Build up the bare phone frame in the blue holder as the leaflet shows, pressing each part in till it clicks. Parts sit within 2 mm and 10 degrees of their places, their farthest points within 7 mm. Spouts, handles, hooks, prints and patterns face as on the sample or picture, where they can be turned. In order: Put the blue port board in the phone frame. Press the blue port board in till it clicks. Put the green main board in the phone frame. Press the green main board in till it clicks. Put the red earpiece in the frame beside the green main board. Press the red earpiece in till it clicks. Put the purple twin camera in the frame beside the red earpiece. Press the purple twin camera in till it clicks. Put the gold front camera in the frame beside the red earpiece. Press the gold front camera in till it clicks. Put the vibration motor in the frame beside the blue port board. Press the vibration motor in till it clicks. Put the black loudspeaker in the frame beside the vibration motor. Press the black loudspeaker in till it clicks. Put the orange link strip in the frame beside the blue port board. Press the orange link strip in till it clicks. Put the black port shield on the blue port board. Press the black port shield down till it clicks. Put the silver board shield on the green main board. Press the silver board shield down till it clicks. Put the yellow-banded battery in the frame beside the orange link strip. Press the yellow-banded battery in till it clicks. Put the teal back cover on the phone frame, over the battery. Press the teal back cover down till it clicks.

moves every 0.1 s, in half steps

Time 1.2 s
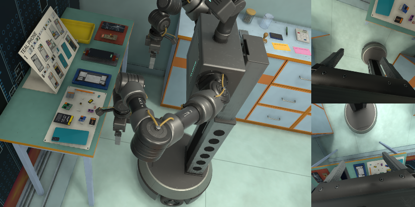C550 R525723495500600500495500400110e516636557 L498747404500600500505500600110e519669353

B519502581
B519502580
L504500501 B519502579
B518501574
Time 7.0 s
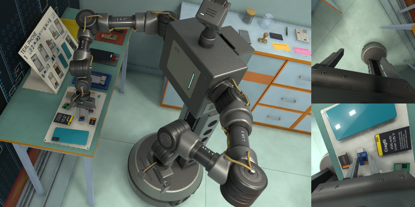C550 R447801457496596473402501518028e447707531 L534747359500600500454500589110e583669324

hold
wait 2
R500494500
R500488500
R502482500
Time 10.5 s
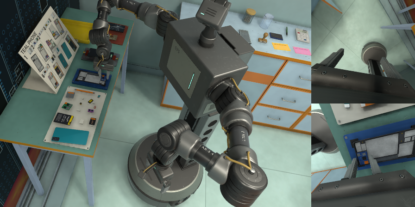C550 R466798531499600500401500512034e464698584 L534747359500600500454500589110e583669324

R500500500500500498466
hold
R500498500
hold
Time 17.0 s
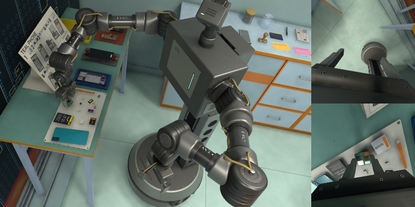C550 R425798478500600500541500591041e447703529 L534747358500600500454500589110e583669324

R517480586500554500500
R520488611500572500500
R524496626500582500500
R526502635500586500500
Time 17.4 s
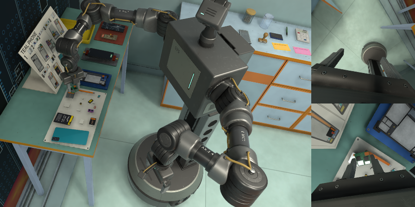C550 R429795500499600500579500561041e449703552 L534747359500600500454500589110e583669324

R527506633500586500500
R524508624500582500500e545496608
R521510609500572498500
R517508586500556498500
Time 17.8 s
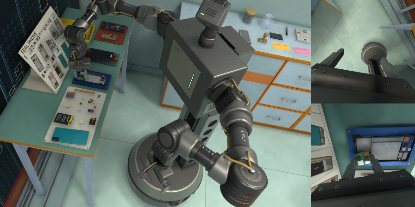C550 R434797528500600500600500503041e459703575 L534747359500600500454500589110e583669324

R513508563500540500500
R506506536500524500500
R503504517500510500500
R499502504
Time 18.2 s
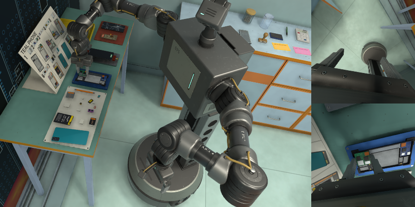C550 R435798535500600500599500488041e463703582 L534747359500600500454500589110e583669324

hold
R500500500500500500500
hold
hold
R500500498
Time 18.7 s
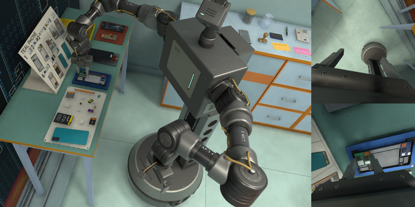C550 R435798535500600500599500488041e463704583 L534747359500600500454500589110e583669324

R498502498
R498504498
R500502500500500500510
R500500500500500500506
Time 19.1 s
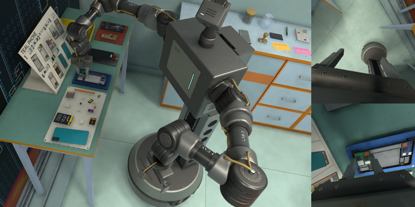C550 R435798535500600500599500488043e463704582 L534747359500600500454500589110e583669324

R500500500
hold
R500500500500500500461
hold
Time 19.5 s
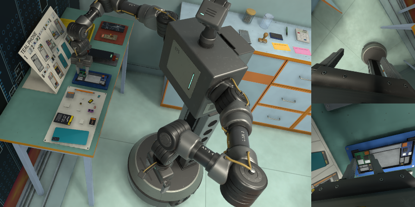C550 R435798535500600500599500488034e463704582 L534747359500600500454500589110e583669324

R500498500
hold
hold
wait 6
R502504500
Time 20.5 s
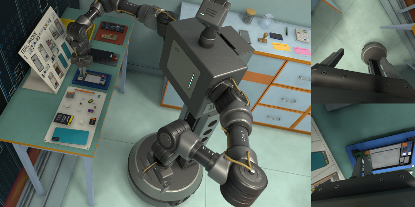C550 R435798535500600500599500488006e463704582 L534747359500600500454500589110e583669324

R502510500
R500518500
R500524500
R500528500
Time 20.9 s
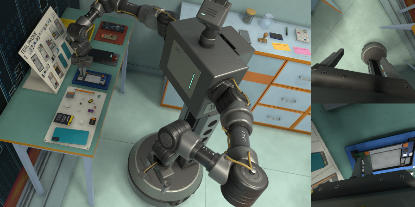C550 R435799535500600500599500488006e463705582 L535747359500600500454500589110e583669324

R500532500
hold
R500534502
hold
hold
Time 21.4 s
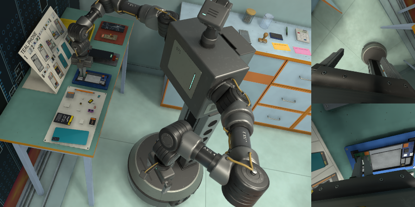C550 R435800535499600500599501488006e463705582 L535747358500600500454500589110e583669324

R500524502
R500516500
R500500500
R500482498500500500513
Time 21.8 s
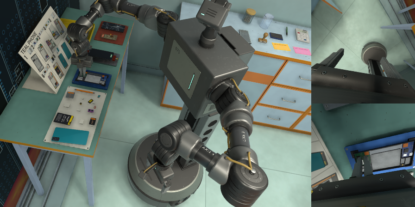C550 R435799535500600500599500488006e463705582 L535747359500600500454500589110e583669324

R504468491500500500500
R510464477
R520474455500498500500
R528488434500496500500e475494461
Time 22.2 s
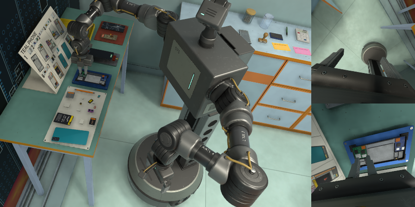C550 R436794532500600500599500488019e462703581 L535747359500600500454500589110e583669324

R536500411500496500500e462490438
R544502394500496500500e454486416
R550506383500494500500e453490402
R552506381500494500500e457504389
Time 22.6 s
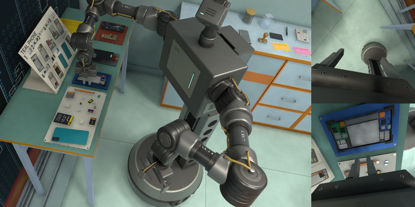C550 R446794509499600500600501492019e453701564 L534747359500600500454500589110e583669324

R552508381500494500500e464506386
R549510387e471500381
R540510404500496498500e480498395
R532508423e489502413
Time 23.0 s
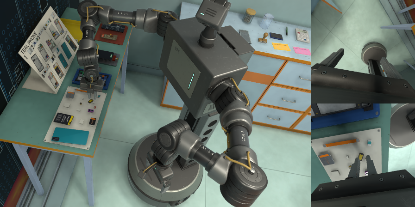C550 R456796486500600500600500495019e447701540 L534747358500600500454500589110e583669324

R524506445498498500500
R516504468498498500500
R506502487
hold
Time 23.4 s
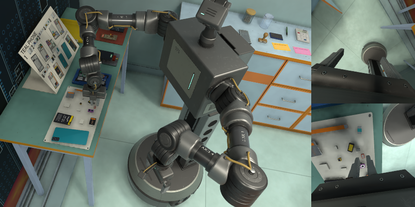C550 R460796478500600500600500496019e447702531 L534747359500600500454500589110e583669324

R500500500
hold
hold
R500506500
R500510500
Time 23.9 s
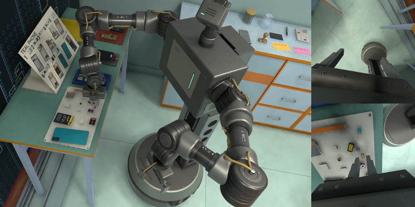C550 R460797478500600500600500496019e447702531 L534747359500600500454500589110e583669324

R500516500
R500520500
R500520500
R500516500
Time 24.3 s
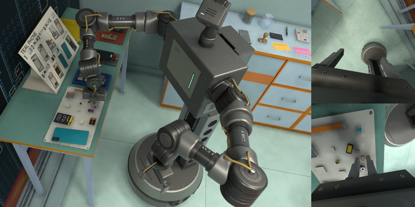C550 R460801478500600500600500496019e447705531 L534747359500600500454500589110e583669324

R500510500
hold
hold
R500500500500502500488
hold
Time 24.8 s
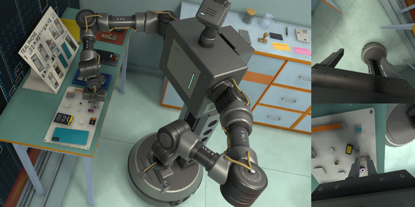C550 R460802478500600500600500496019e447706531 L534747359500600500454500589110e583669324

hold
hold
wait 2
R502500500500500500497
hold
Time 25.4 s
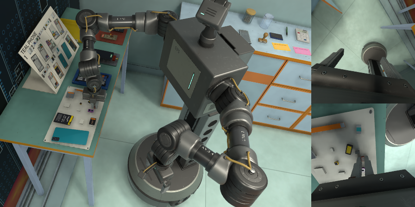C550 R460802478500600500600500495009e447706531 L534747359500600500454500589110e583669324

hold
hold
R500494500
R500488500
R500480502500498500500
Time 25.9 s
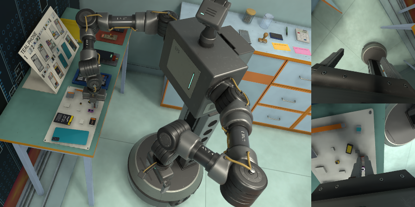C550 R460800478500600500600500496009e447705531 L534747359500600500454500589110e583669324

R499474504500496500500
R491472515500488500500
R484476530500476500500
R474486552500458500500
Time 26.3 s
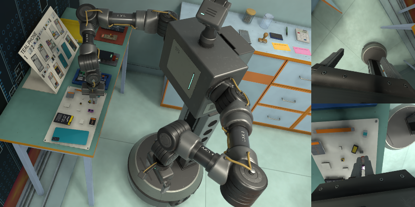C550 R458796481500600500600500505009e447701535 L534747358500600500454500589110e583669324

R464492573500440500500
R453498591500422500500e513476588
R449502604500412500500
R445504612500406500500
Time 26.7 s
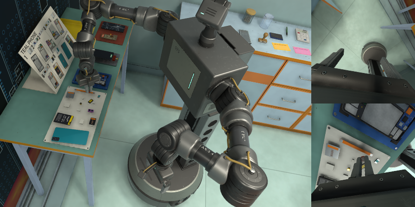C550 R449795499500600500584500554009e449697552 L534747359500600500454500589110e583669324

R445506614500404500500
R447506602500410500500
R453506593500420502500
R465506571500436502500e520490544
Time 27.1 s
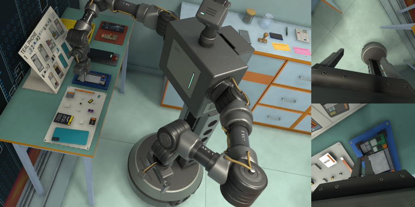C550 R437796523500600500530500595009e455695570 L534747359500600500454500589110e583669324

R476506553502454500500e510490522
R485504528502472500500
R492504513500488500500
hold
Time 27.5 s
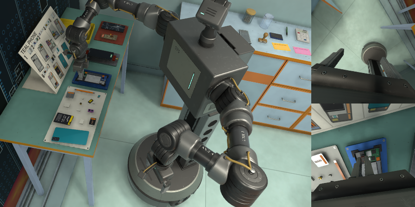C550 R434797528500600500513500599009e457694573 L534747358500600500454500589110e583669324

hold
hold
hold
R502504500
R502508500
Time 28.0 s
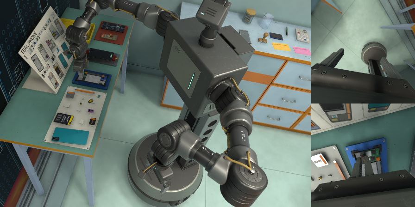C550 R434798528500600500513500599009e457694573 L534747359500600500454500589110e582669324

R502508500
R500506500500500500505
R500502500
hold
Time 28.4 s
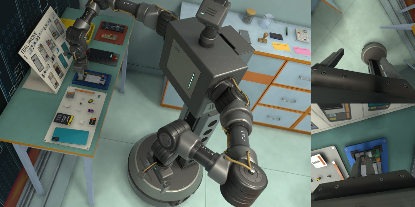C550 R434799528500600500513500599014e457695573 L534747359500600500454500589110e582669324

hold
hold
R500496500
R500494500500500500485
R500496498
